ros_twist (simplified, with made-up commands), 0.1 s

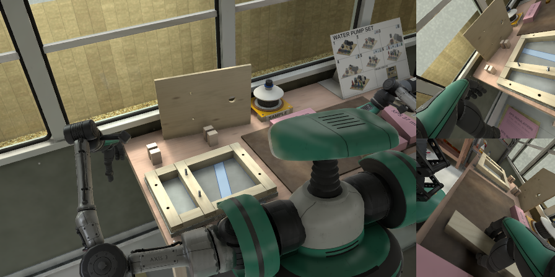R 488 -470 35, 2 1 -100, 20 98 2, 32, tips 16 25 124, 20 72 125, 4 71 125, -13 70 122, -27 71 110. L 463 440 223, -3 1 -100, -89 45 4, 80, tips 15 1 125, 21 -94 125, 4 -94 126, -13 -95 121, -28 -95 107. Base. Camera -435 434 950, 76 -24 -60, -34 -94 -6

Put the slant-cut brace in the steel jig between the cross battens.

right_twist: {linear: {x: -0.006, y: 0.005, z: 0.013}, angular: {x: 0.00, y: 0.00, z: 0.00}}
right_gripper: {position: 0.016}
right_thumb: {thumb_x: 0.001, thumb_y: 0.027, thumb_z: -0.011}
right_index: {index_x: 0.005, index_y: -0.043, index_z: -0.021}
right_middle: {middle_x: 0.000, middle_y: -0.037, middle_z: -0.012}
right_ring: {ring_x: 0.000, ring_y: 0.000, ring_z: 0.000}
right_little: {little_x: 0.000, little_y: -0.028, little_z: 0.000}
left_twist: {linear: {x: 0.000, y: 0.000, z: 0.000}, angular: {x: 0.00, y: 0.00, z: 0.00}}
left_gripper: {position: 0.080}
left_thumb: {thumb_x: 0.000, thumb_y: 0.000, thumb_z: 0.000}
left_index: {index_x: 0.000, index_y: 0.000, index_z: 0.000}
left_middle: {middle_x: 0.000, middle_y: 0.000, middle_z: 0.000}
left_ring: {ring_x: 0.000, ring_y: 0.000, ring_z: 0.000}
left_little: {little_x: 0.000, little_y: 0.000, little_z: 0.000}
cmd_vel: {linear: {x: 0.000, y: 0.000}, angular: {z: 0.00}}
